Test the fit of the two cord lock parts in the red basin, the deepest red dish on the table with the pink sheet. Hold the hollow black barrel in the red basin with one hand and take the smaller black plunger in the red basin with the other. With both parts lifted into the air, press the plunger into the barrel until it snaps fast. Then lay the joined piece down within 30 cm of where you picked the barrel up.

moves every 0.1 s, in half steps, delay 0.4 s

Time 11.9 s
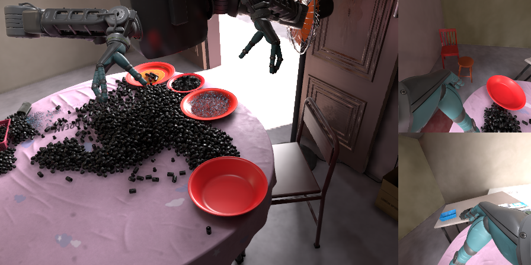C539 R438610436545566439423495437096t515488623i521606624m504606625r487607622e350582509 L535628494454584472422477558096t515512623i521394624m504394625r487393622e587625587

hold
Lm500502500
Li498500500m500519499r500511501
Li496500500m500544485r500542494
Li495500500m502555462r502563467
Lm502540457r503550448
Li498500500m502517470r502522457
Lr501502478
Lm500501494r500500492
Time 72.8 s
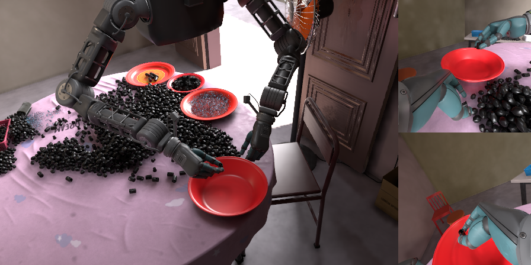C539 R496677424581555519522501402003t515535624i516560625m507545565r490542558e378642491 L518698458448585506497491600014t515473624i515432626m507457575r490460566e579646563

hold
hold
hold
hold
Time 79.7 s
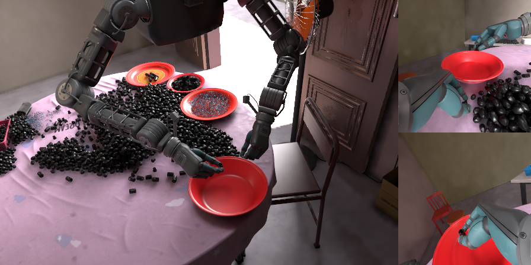C539 R496677424581555519522501402003t515535624i516560625m507545565r490542558e378642491 L518698458448586499497499600003t515468624i516443625m507456568r490459561e579647566

R504498503502498495500 L504466503498498510500
R504498503503498492500 L502452499498496514500
R504496505503498488500 L496442491498496519500
R505496506504496485500 L490440483497496521500
R508496507506496484500 L488450479498496528500
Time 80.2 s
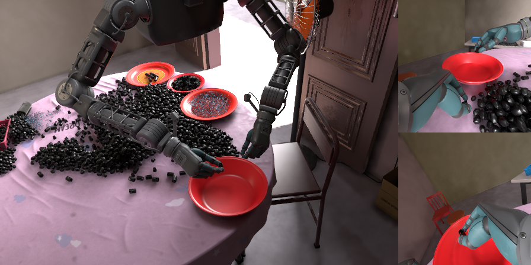C539 R496677424582555519522501402003t515535624i516560625m507545565r490542558e378642491 L519697458447585499497499600003t515468624i516443625m507456568r490459561e580647566

R504494505506496484500 L489462476496494533500
R506496508506496484500e496484486 L486466471495492536500
R504496505504498485500e503502501 L481460465495492536500
R510496507506498484500 L476456458495492536500t501496499
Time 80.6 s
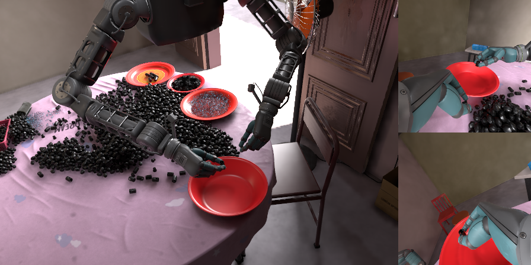C539 R497676425585548522524501403003t515535624i516560625m507545565r490542558e377640489 L518686457437578496494500600003t515468624i516443625m507456568r490459561e581646567

R507494506506498484500 L474454455495492536500
R505496506506496484500 L476460458495492536500
R503496505504498485500 L477468465495492536500
R504496503503498488500 L476474463495492536500
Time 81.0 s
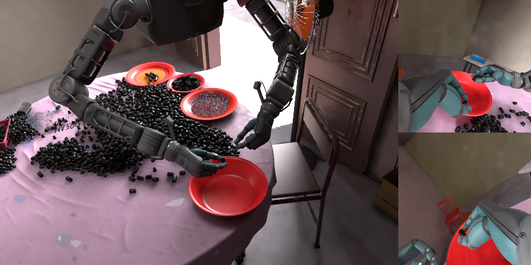C539 R498675426589537525526502403003t515535624i516560625m507545565r490542558e376636486 L514677451421561491489501599003t515468624i516443625m507456568r490459561e578648565

R504496503502498490500 L473476455496492535500
R503496501501498493500 L469484453496494533500
R501498502502500495500 L471494456496494533500
L476502467495494527500
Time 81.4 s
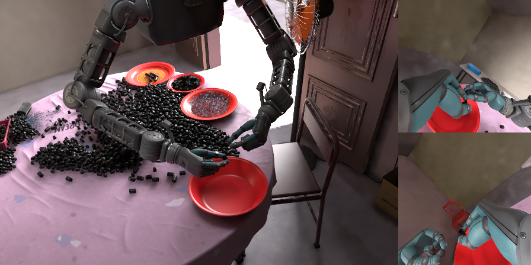C539 R500673428593525527528502404003t515535624i516560625m507545565r490542558e381647495 L508667441408536484483501599003t516468624i516443625m507456568r490459561e571651561

L484504479498494519500
L491502486499496512500
L497502493
hold
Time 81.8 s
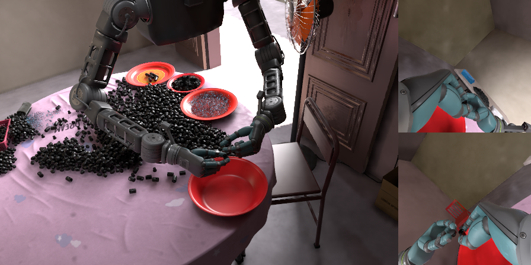C539 R500673428594520528529502404003t515535624i516560625m507545565r490542558e385651499 L502663432403512479479499598003t516468624i516443625m507456568r490459561e557654555

hold
hold
L500500500501500502500
L501502497
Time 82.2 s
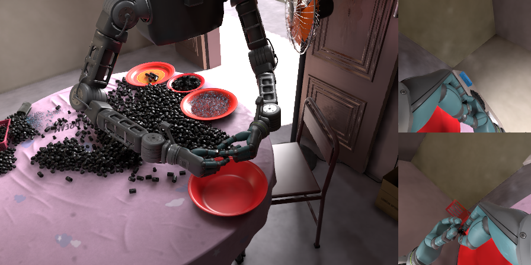C539 R501672428594520528529502404003t515535624i516560625m507545565r490542558e385651500 L500664429403505477477498597003t516468624i516443625m507456568r490459561e550655553

L503504496502498504500
L505506496501498506500
L505510497
L504510498
L502506499
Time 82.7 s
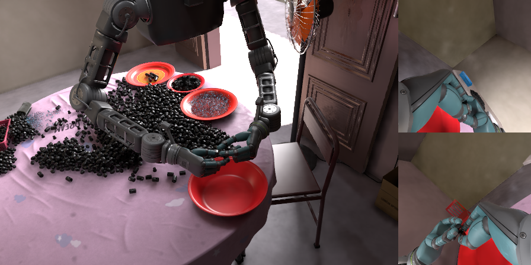C539 R501672428594520528529502404003t515535624i516560625m507545565r490542558e385651499 L500664429403505477477498597003t516468624i516443625m507456568r490459561e550655553

L503504501
hold
hold
hold
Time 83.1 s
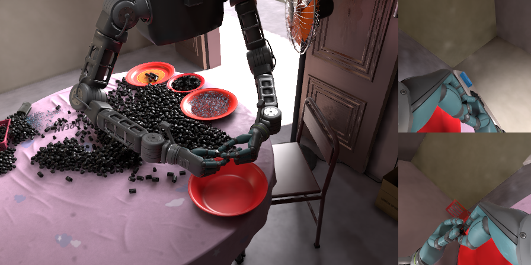C539 R500672428594520528529502404003t515535624i516560625m507545565r490542558e385651499 L501665428403502476476497597003t516468624i516443625m507456568r490459561e548656553

L502500499502498499500
L503500501
L504500503
L504500503
hold
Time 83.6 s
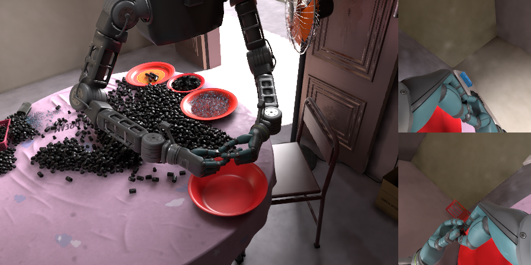C539 R500672428594520528529502404003t515535624i516560625m507545565r490542558e385651499 L501666429403502476476497597003t516468624i516443625m507456568r490459561e548656553

hold
hold
L503500501
L504500503
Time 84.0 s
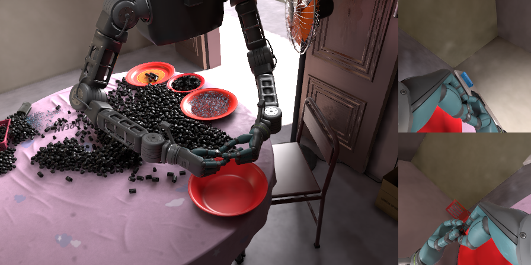C539 R501672428594520528529502404003t515535624i516560625m507545565r490542558e385651499 L502666429403503475475496597003t516468624i516443625m507456568r490459561e549656553

hold
L501502502
hold
L500502500
hold
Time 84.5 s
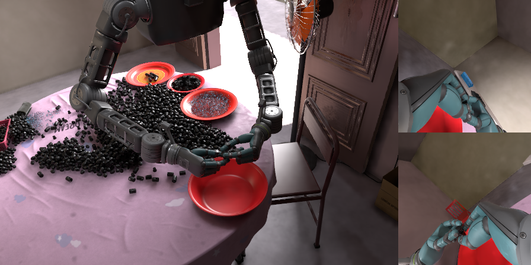C539 R501672428594520528529502404003t515535624i516560625m507545565r490542558e385651499 L502666429403503475475496597003t516468624i516443625m507456568r490459561e549656554

hold
hold
hold
L499502498
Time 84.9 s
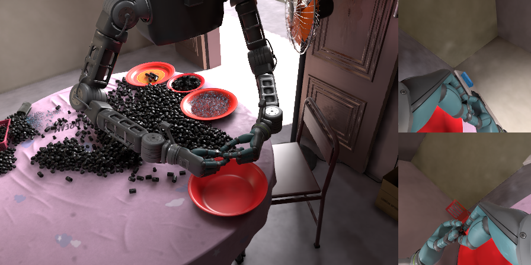C539 R500673428594520528529502404003t515535624i516560625m507545565r490542558e385651499 L503666429403503475475496597003t516468624i516443625m507456568r490459561e549656554

hold
hold
L499500498
hold
hold
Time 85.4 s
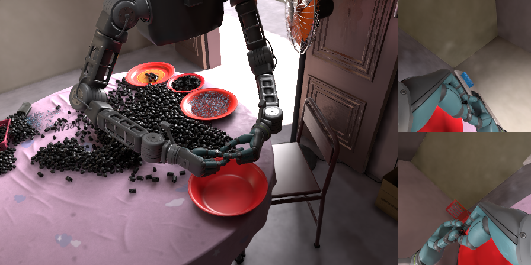C539 R501673428594520528529502404003t515535624i516560625m507545565r490542558e385651499 L502666429403503475475496597003t516468624i516443625m507456568r490459561e549656554

L499500498
Rt502505498
hold
hold
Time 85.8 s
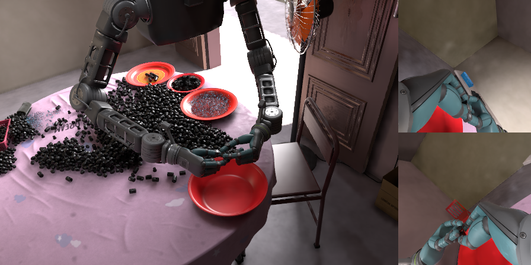C539 R501672428594520528529502404003t515535624i516560625m507545565r490542558e385651499 L502666429403503475475496597003t516468624i516443625m507456568r490459561e549656553

hold
L501502502
hold
hold
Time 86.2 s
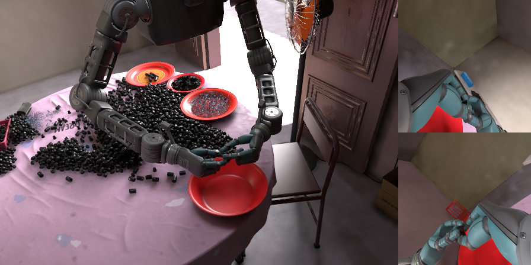C539 R500672428594520528529502404003t516535624i516560625m507545565r490542558e385651499 L502666429403503475475496597003t516468624i516443625m507456568r490459561e548656553

L501502502
hold
hold
L500502500
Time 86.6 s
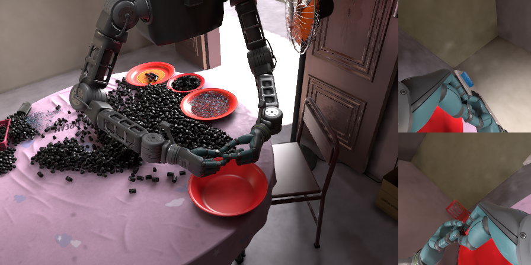C539 R500672428594520528529502404003t516534624i516560625m507545565r490542558e385651499 L502666429403503475475496597003t516468624i516443625m507456568r490459561e548656553

L502504499
Rt500506499
hold
L500500500
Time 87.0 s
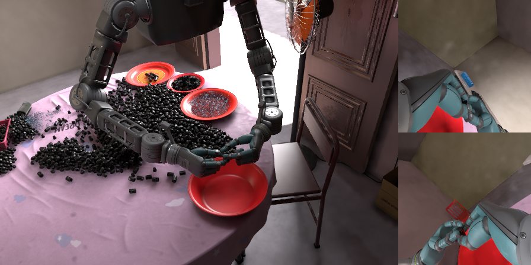C539 R500673428594520528529502404003t516534624i516560625m507545565r490542558e385651499 L502667429403503475475496597003t516468624i516443625m507456568r490459561e548656553

hold
hold
Lt500498500i500502500
Lt499500500i500501500
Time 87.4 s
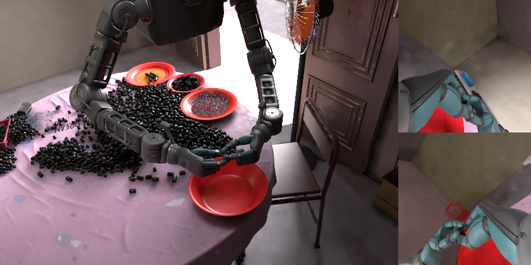C539 R500673428594520528529502404003t516534624i516560625m507545565r490542558e385651499 L503667429403503475475496597003t516468624i516443625m507456568r490459561e548656553

Lt500502500i500498500
Lt500503500i500497500
hold
Li500498500
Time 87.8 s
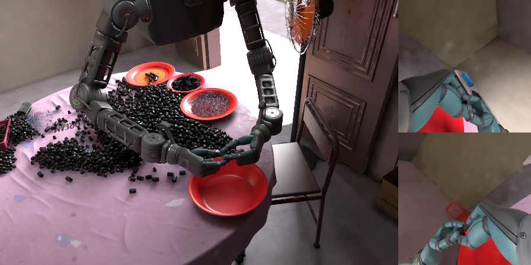C539 R500672428594520528529502404003t516534624i516560625m507545565r490542558e385651499 L503667429403503475475496597004t516468624i516442626m507456568r490459561e548656553

hold
hold
hold
hold
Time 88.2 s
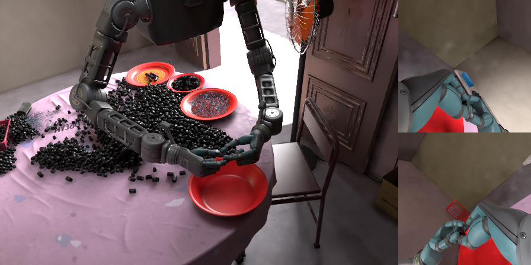C539 R500673428594520528529502404003t516534624i516560625m507545565r490542558e385651500 L503667429403503475475496597007t516470624i516440626m507456568r490459561e548656553

L503496501
L508492503
L520486506t500499500i499497500m500500501r500500501e525498506
R502500499498500501500 L528482507503500501500t499500500i499496500m500500502r500501503
R502500499496500500500 L526484508514498502500m500500505r500501504
R500498500494498501500 L516490506526496503500t500505500i500494500m499500505
R498498501489498501500 L511494506531494505500t500511500i500489500m499500502r500500502
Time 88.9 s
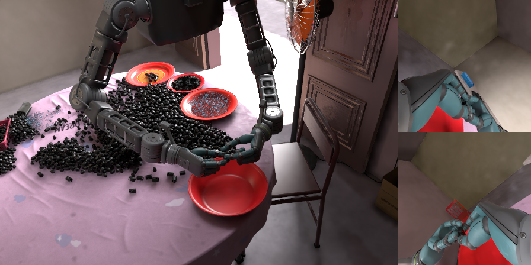C539 R500672428594520528529502404003t516534624i516560625m507545565r490542558e385651499 L503666429403503475475496597008t516471624i516439626m507456568r490459561e549656554

R500494500483498501500 L511496506534494506500m500500502
R500494500477498502500 L511496506534494506500m500500501r500500501
R500492500472498502500 L514496507536494505500
R500492500470498503500 L511498506536492505500
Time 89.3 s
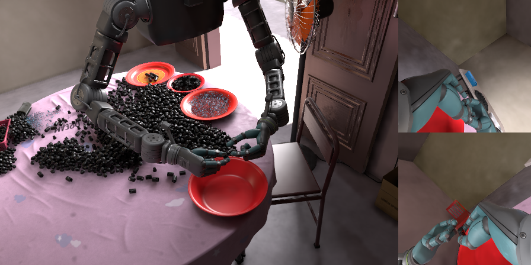C539 R501672428593521528529500404003t516534624i516560625m507545565r490542558e385652500 L508664431403504474474487596011t515472624i515435626m507457572r490460564e558654556

R500492500470498503500 L507500506536492505500
R500492500472496502500 L502500504534494506500
R498492501472498502500 L499500503534494506500
R500492500470498503500 L498500501536494505500
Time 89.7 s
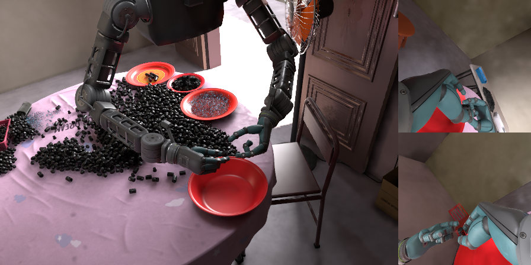C539 R500671428593528526531484406003t516534624i516560625m507545565r490542558e387654503 L510663432405508471470461587025t515481624i515425626m506457574r490460566e570648555

R501492502470498503500 L496502502536492505500
R500492500472496502500 L494502501531494505500
R499492503472496502500 L494502501526494503500
R498492501470496503500e512508507 L496500500519496502500
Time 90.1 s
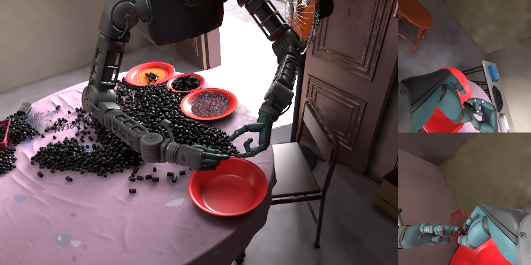C539 R500670428591535521533466412003t516534624i516560625m507545565r490542558e391658506 L511664433406512468468440573026t515481624i515425626m506457574r490460566e575643554

R501492502472498502500e510506507 L497500499512498501500e504488489
R500494500475498503500e511506506 L500500500505500502500
R501494502478498501500
R501496502485498501500
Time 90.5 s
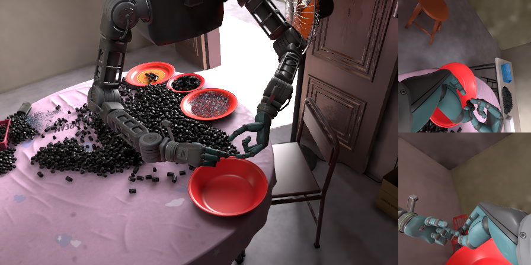C539 R500668428590540516537450422003t516534624i516560625m507545565r490542558e395660509 L510664433407516467467426558026t515481624i515425626m506457574r490460566e576640550

R501498502491500500500
hold
R499500498498500501500
hold
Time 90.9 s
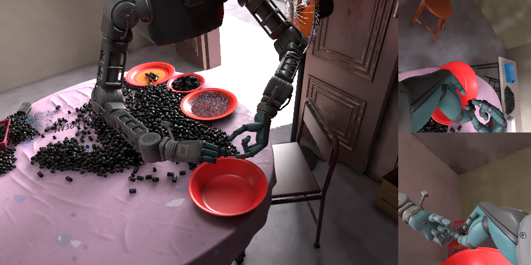C539 R501667428589544510539438432003t516534624i516560625m507545565r490542558e397661511 L510664433407516467467423555026t515481624i515425626m506457574r490460566e576639549

R500500500
Rt499506498 Lt500499500i500502500
L497500499t500494500i500506499m500500499r500500499
L495502498t500499500i500501500m500500501r500500501
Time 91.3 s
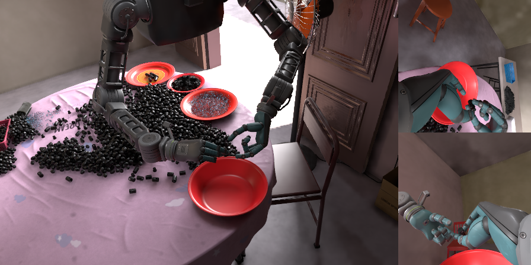C539 R501667428589545509539436434003t516534624i516560625m507545565r490542558e398662511 L510664433407516467467423555026t515481624i515425626m506457574r490460566e576639549

L489502494t500499500m500500501r500500501
L486504493t500501500m500500501
L481504491499500498500
L479504492
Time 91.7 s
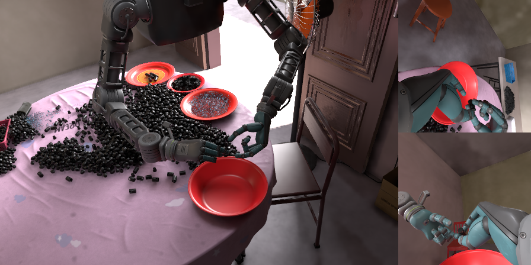C539 R501667428589545509539436434003t514534624i516560625m507545565r490542558e398662511 L510664433407516467467423555021t515478624i515429625m506457574r490460565e576639549

Rt502506498 L481502493
L486502493
L491502495
L492502497
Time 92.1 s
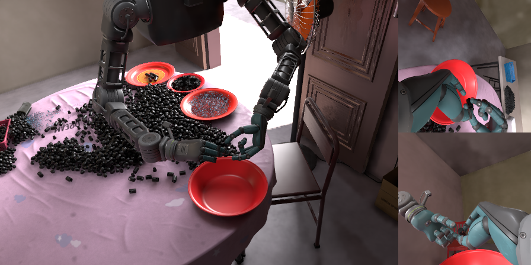C539 R501667428589545509539436434003t514534624i516560625m507545565r490542558e398662511 L507665431407517467467424555022t515479624i515427626m506457575r490460566e574639547

hold
L497500499
hold
hold
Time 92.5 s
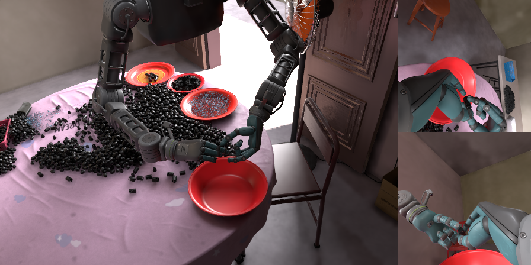C539 R501667428589545509539436434003t515534624i516560625m507545565r490542558e398662511 L504666430407517467467424555022t515479624i515427626m506457575r490460566e572639546

Lt500495500i500506500
hold
Li500506500
Lt500496500i500506500
Lt500501500i500506500
Lt500501500i500502499
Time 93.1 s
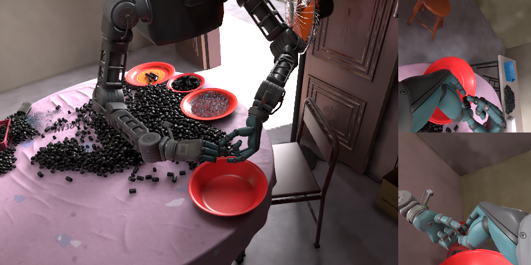C539 R501667428589545509539436434003t515534624i516560625m507545565r490542558e398662511 L503666430407517467467424555021t515478624i515428626m506457575r490460566e572639545

Lt500490498i501511497m500500499r500500499
Rt500505499 Lt502474492i503523491m500500497r500500497
Lt504462484i506534483
Lt505460481i508537480m500500497r500500497
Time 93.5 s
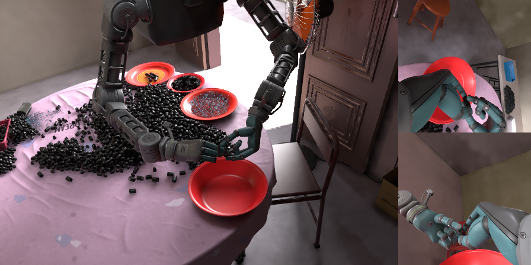C539 R501667428589545509539436434003t515534624i516560625m507545565r490542558e398662511 L503666430407517467467424555015t515475624i515434626m506457575r490460566e572639545

Rt500507498i501493498 Lt505463482i508536480m500500497r500500497
Rt501505499i501494499 Lm500500497r500500497
Rt502506498i501494498 Lm500500497r500500497
Rt502507498i501492497m500500499r500501499 Lm500500497r500499497
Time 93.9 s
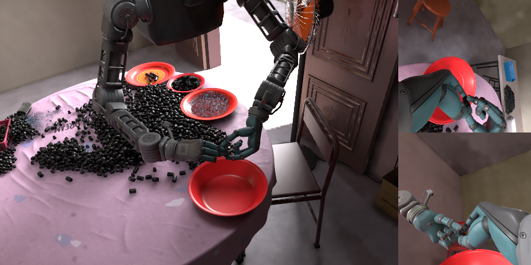C539 R501667428589545509539436434003t515534624i516560625m507545565r490542558e398662511 L503666430407517467467424555008t515471623i515438625m506457572r490460564e572639545

Rt503508498i502491497 Lm500500497r500499497
Rt503503500i501496499 Lm500500497r500499497
Rm500499502r500499502 Lm500500497r500499498
hold
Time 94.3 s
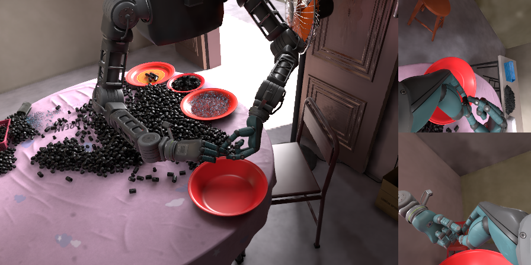C539 R500667428589545509539436434000t514536623i516558625m507545565r490542558e398662511 L504666430407517467466424555008t515470623i515438625m506456569r490460560e572639546

Rt502503499m500500503r500499503 Lm500499498r500499499
Ri500497499
Lm500499499
hold
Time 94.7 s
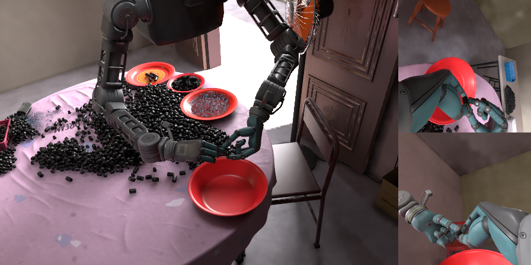C539 R500667428589545509539436434000t515538623i517556624m507544564r490543557e398662511 L504666430407517467466424555008t515470623i515438625m507456565r490458557e572639546

hold
hold
hold
hold
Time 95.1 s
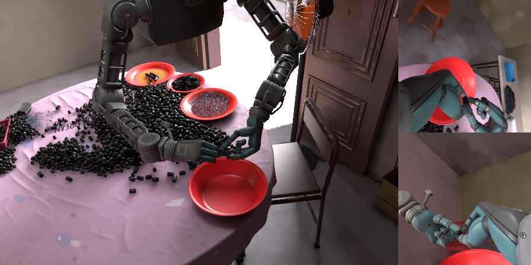C539 R500667428589545509539436434000t515538623i516557624m507544567r490542560e398662511 L504666430407517467466424555008t514470623i515438625m507455563r490457556e572639546

Lt506463482
hold
hold
Lt507463482
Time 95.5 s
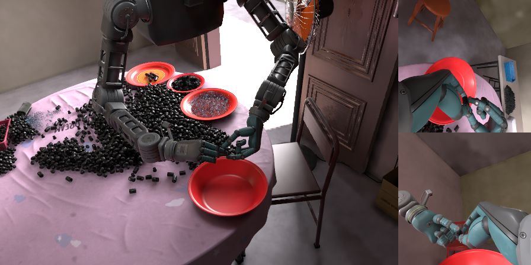C539 R500667428589545509539436434000t515538623i516557624m507544567r490542560e398662511 L504666430407517467466424555009t514470623i515438625m507455563r490457556e572639546

hold
Rt503503499m500499501 Li508536481
hold
Lt508463482
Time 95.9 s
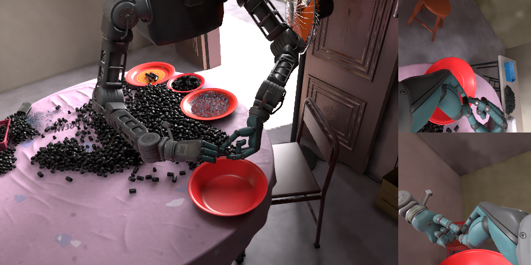C539 R500667428589545509539436434000t515538623i516557624m507544567r490542560e398662511 L504666430407517467466424555009t513470623i515438625m507455563r490457556e572639546

hold
hold
hold
hold
